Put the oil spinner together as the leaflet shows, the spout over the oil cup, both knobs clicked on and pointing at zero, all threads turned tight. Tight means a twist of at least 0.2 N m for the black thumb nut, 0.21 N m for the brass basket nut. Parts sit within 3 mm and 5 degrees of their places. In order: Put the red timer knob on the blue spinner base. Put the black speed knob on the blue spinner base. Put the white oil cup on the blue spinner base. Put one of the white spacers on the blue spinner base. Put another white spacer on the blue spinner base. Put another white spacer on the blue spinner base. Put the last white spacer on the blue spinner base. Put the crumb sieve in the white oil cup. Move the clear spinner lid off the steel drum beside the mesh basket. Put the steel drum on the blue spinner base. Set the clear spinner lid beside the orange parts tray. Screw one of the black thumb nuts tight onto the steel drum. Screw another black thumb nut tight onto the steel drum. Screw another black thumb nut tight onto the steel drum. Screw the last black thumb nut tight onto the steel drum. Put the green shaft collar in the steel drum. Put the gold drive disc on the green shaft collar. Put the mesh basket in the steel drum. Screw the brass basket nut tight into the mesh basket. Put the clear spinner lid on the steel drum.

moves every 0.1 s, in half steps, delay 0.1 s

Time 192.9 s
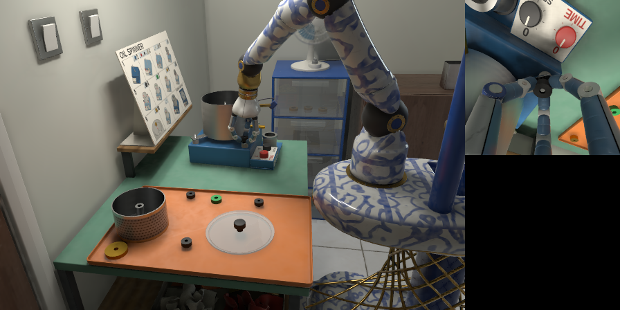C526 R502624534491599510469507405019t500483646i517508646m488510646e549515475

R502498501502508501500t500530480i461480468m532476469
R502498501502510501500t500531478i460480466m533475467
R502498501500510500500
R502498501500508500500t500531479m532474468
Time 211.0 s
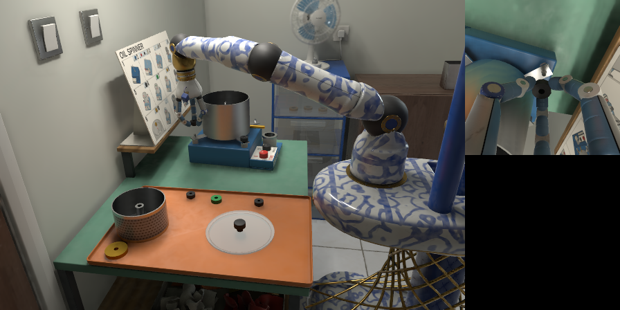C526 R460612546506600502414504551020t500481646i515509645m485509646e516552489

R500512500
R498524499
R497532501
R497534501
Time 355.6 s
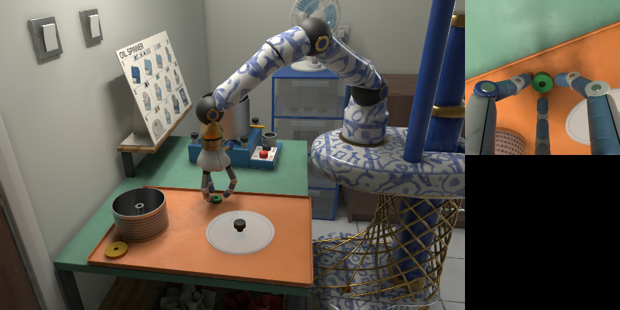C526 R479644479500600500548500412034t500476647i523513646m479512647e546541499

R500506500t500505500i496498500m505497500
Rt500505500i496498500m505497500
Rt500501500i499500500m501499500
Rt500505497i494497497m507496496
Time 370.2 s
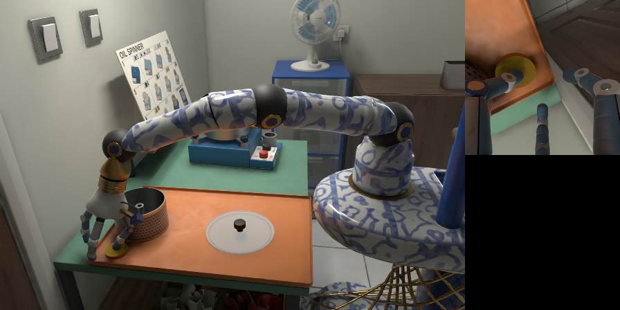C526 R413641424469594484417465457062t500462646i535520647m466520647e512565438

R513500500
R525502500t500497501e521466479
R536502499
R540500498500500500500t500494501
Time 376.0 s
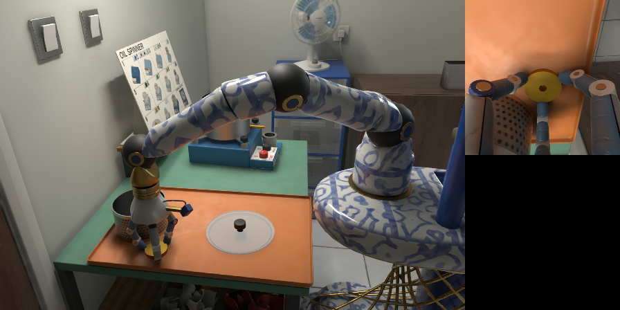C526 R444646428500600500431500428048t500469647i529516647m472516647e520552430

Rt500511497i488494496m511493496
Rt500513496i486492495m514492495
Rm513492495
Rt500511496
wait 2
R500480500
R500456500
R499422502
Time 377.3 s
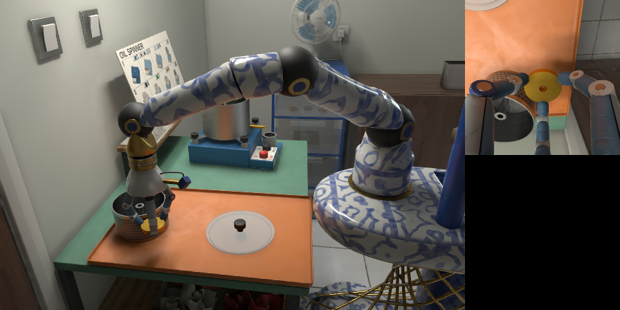C526 R446623431499600500431499428046t500470646i528516646m473516646e526540433

R530440604501500498500
R535452616
R536460618e523458541
R536462620i487491495m512490495
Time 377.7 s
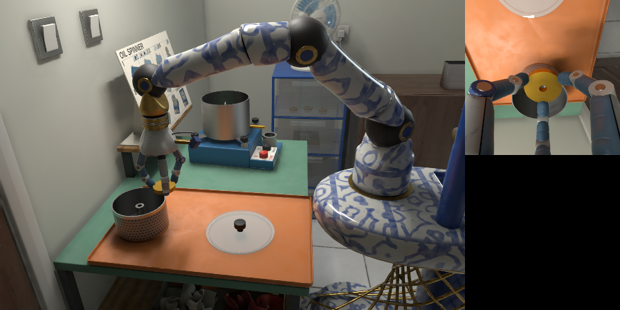C526 R452611453500600499431499428046t500470646i528516646m473516646e532529443

R536462620
R536462620
R536462618
R536464618
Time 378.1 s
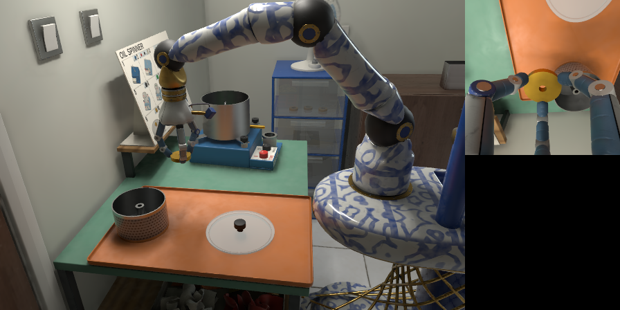C526 R460604478500600499431499428046t500470646i528516646m473515646e536523453

R536464618e508490542
R534462618e504496541
R534462618
R536464620
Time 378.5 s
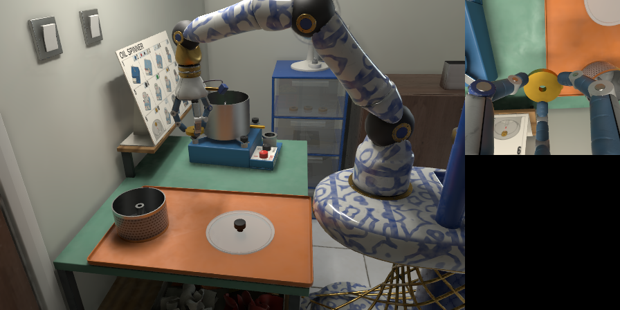C526 R468596503500600499431499427046t500470646i528516646m473515646e537521463

R536466620
R536468618
R536470618i489491495m513492495
R538472621502500501500e489522563
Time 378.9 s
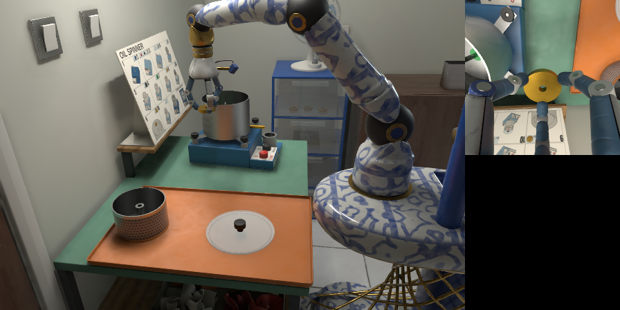C526 R476589528500600499431500428046t500470646i528516646m473515646e536523476

R538476621
R536484614
R532494604
R526508579
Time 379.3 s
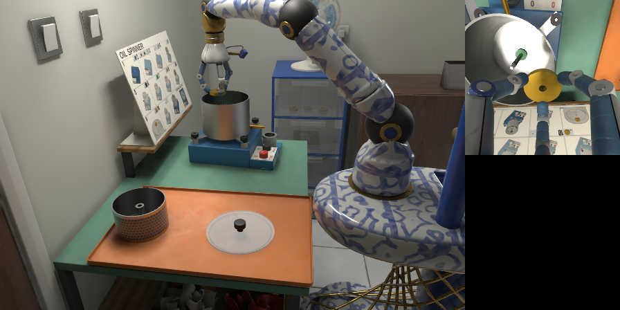C526 R484585553500600500431500427046t500470646i528516646m474516646e535530492

R516518551
R505514523
R502506507
Rm512491495
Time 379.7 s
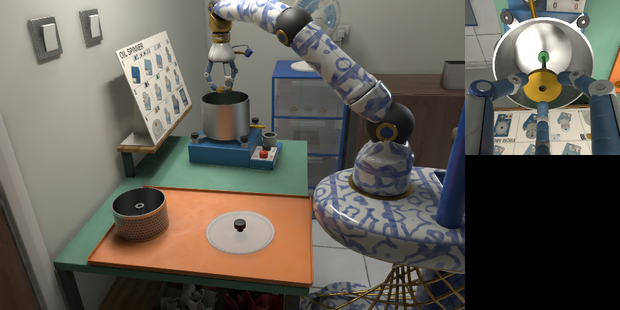C526 R487588562500600500431500427046t500470646i528516646m474516646e535533497

hold
R501500498
R501508496
R501518496
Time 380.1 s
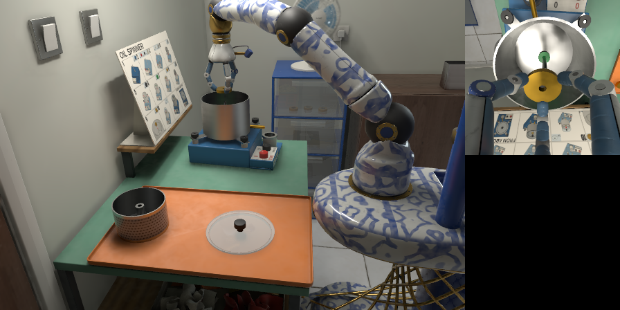C526 R487588562500600500431500427046t500470646i528515646m473516646e535533496

R502524494
R504526495
R504524495
R501524498
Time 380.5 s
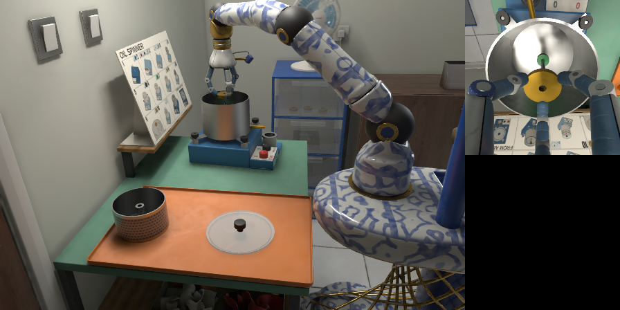C526 R487593561500600500431500428046t500470646i528515646m473516646e534532495

R498524499
R500526500m511490495
R501524498
R500520500e491506495
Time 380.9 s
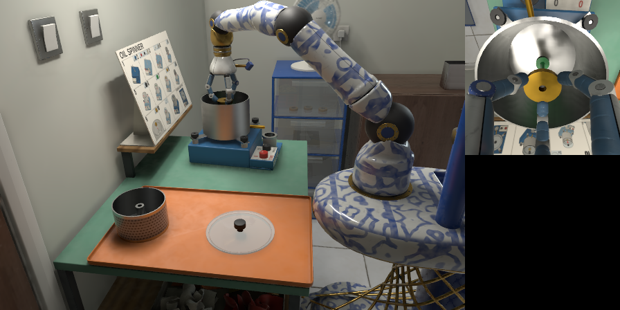C526 R487599561500600500431500428046t500469646i528515646m473515646e534532494

R500510500
hold
hold
R500512500
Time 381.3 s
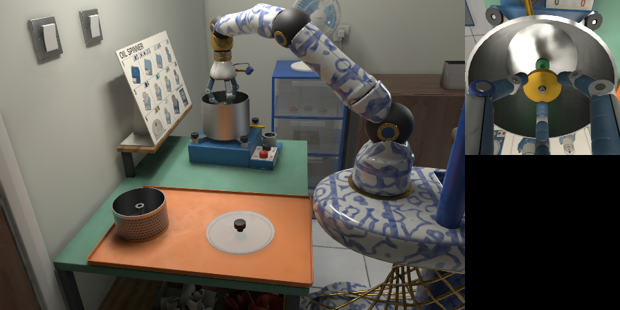C526 R487601561500600500431500427046t500469646i528515646m473515646e533533494

R500528500
R500542500
R500550500
R500554500
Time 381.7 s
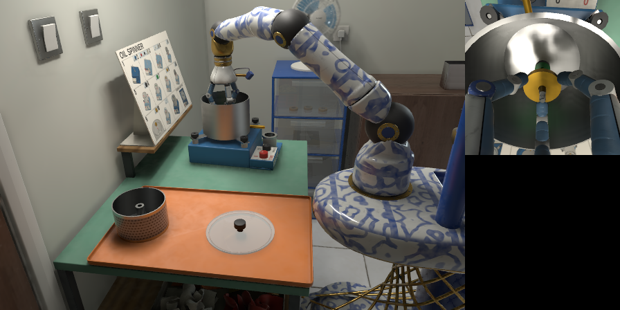C526 R487608561500600500431500427046t500469646i528515646m473515646e531535494

R501550498
R501538498
R500526500t500509497i492493497m509493496
R502514501t500503499i497498499m503498499
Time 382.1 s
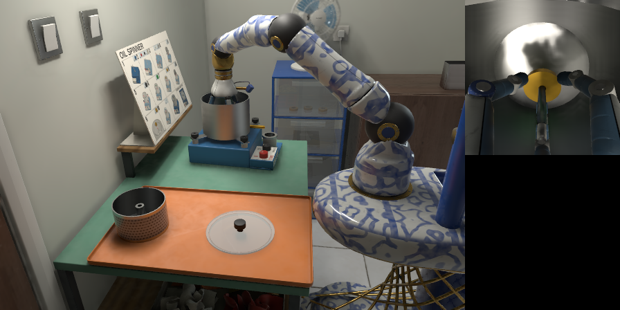C526 R487618561500600500431500427046t500469646i528515646m473515646e530537494

Rt500499500i501500500m499500500
Rt500499500i501501500m499501500
Rt500498500i502501500m499501500
Rt500498500i502501500m498501500
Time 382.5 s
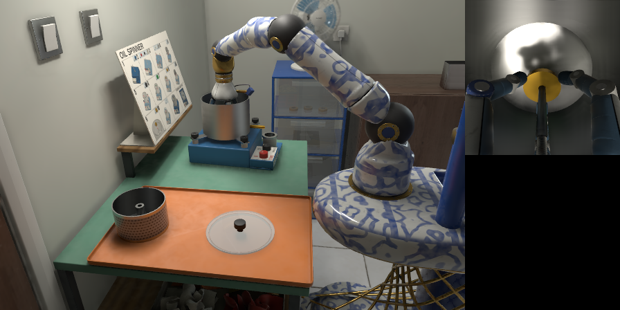C526 R487619561500600500431500427052t500466647i530517646m471516646e530537494

Rt500494500i505503500m495503500
Ri503502500
hold
Ri501501500
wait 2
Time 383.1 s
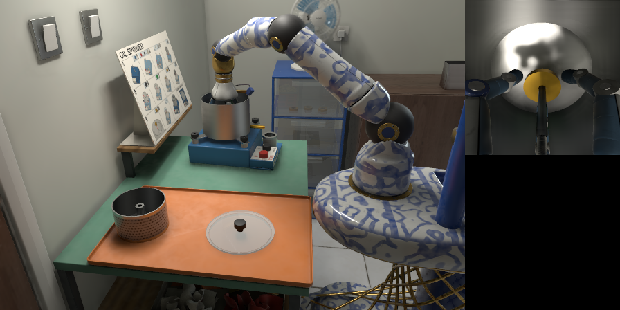C526 R487619561500600500431500427061t500461647i534519646m466519646e530537494

R500476500
R499448497
R497416495
R493394489e512480489
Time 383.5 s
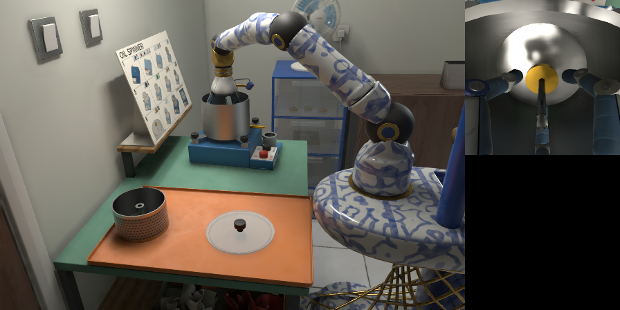C526 R487609560500600500431500428061t500461647i534519646m466519646e532534494

R488384477
R480386462t500503500i498499500m502499500
R472404443t500509500i493496500m507496500
R461430423t500512500i490495500m510495500
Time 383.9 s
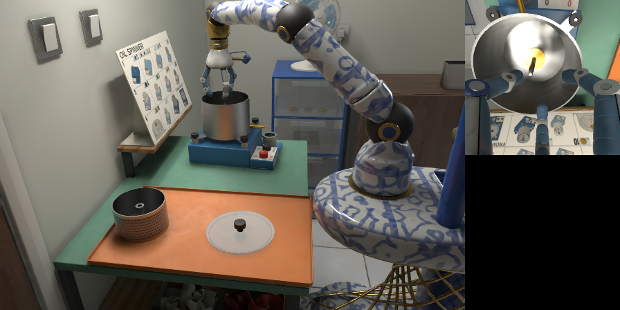C526 R483586553500600501431500428056t500464647i532518646m468518646e534529489

R452466405t500512500i490495500m510495500
R447498395t500505500i492496500m504498500
R444524390t500504500i496498500m504498500e487496440
R446538391i499499500m501499500e486500439
